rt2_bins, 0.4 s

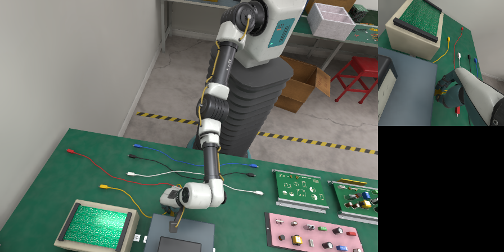R 397 -597 71, 19 8 -98, -81 -55 -20, 10, tips 13 37 125, 24 60 127, 6 64 127, -10 41 64, -22 39 58. Base. Camera 588 -690 870, -53 33 -78, 44 90 8

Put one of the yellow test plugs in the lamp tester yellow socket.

0 122 130 126 125 122 143 255 128 128 128 128 128 128 128 128 128 128 128 128 128 128 128 128 128 128
